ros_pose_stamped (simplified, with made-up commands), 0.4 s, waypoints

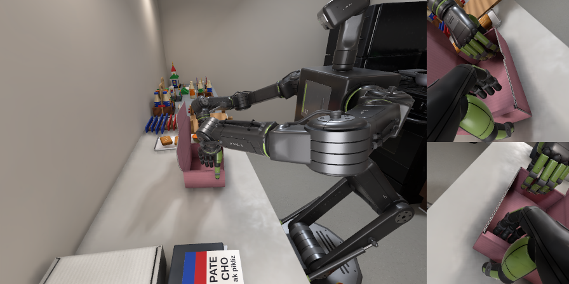R 459 -116 876, -21 -1 -98, 3 100 -2, 50, tips 15 14 125, 22 78 126, 3 79 125, -13 77 122, -28 79 110. L 478 82 905, -2 -2 -100, -5 100 -2, 57, tips 15 -11 124, 21 -83 126, 4 -83 125, -13 -83 121, -28 -85 109. Base. Camera 518 688 1312, -6 -90 -44, -99 9 -5
right_pose: {position: {x: 0.4594, y: -0.1163, z: 0.8757}, orientation: {x: -0.013, y: -0.994, z: 0.006, w: 0.106}}
right_gripper: {position: 0.0496}
right_thumb: {thumb_x: 0.0152, thumb_y: 0.0136, thumb_z: 0.1246}
right_index: {index_x: 0.0215, index_y: 0.0777, index_z: 0.1256}
right_middle: {middle_x: 0.0034, middle_y: 0.0787, middle_z: 0.1252}
right_ring: {ring_x: -0.0125, ring_y: 0.0767, ring_z: 0.1215}
right_little: {little_x: -0.0278, little_y: 0.0786, little_z: 0.1096}
left_pose: {position: {x: 0.4777, y: 0.0823, z: 0.9054}, orientation: {x: 0.025, y: -1.000, z: 0.008, w: 0.011}}
left_gripper: {position: 0.0566}
left_thumb: {thumb_x: 0.0151, thumb_y: -0.0112, thumb_z: 0.1243}
left_index: {index_x: 0.0208, index_y: -0.0826, index_z: 0.1255}
left_middle: {middle_x: 0.0037, middle_y: -0.0829, middle_z: 0.1249}
left_ring: {ring_x: -0.0126, ring_y: -0.0835, ring_z: 0.1212}
left_little: {little_x: -0.0278, little_y: -0.0855, little_z: 0.1088}
base: {forward: 0.0000, left: 0.0000, turn_left: 0.000}

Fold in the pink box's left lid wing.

right_pose: {position: {x: 0.4809, y: -0.1108, z: 0.8660}, orientation: {x: -0.011, y: -1.000, z: 0.009, w: 0.021}}
right_gripper: {position: 0.0522}
right_thumb: {thumb_x: 0.0152, thumb_y: 0.0131, thumb_z: 0.1245}
right_index: {index_x: 0.0215, index_y: 0.0805, index_z: 0.1255}
right_middle: {middle_x: 0.0035, middle_y: 0.0804, middle_z: 0.1251}
right_ring: {ring_x: -0.0126, ring_y: 0.0806, ring_z: 0.1217}
right_little: {little_x: -0.0279, little_y: 0.0823, little_z: 0.1088}
left_pose: {position: {x: 0.4670, y: 0.1018, z: 0.9526}, orientation: {x: 0.087, y: -0.991, z: 0.035, w: 0.098}}
left_gripper: {position: 0.0572}
left_thumb: {thumb_x: 0.0152, thumb_y: -0.0112, thumb_z: 0.1243}
left_index: {index_x: 0.0208, index_y: -0.0828, index_z: 0.1255}
left_middle: {middle_x: 0.0038, middle_y: -0.0834, middle_z: 0.1252}
left_ring: {ring_x: -0.0126, ring_y: -0.0831, ring_z: 0.1212}
left_little: {little_x: -0.0270, little_y: -0.0850, little_z: 0.1088}
base: {forward: 0.0001, left: 0.0000, turn_left: 0.000}
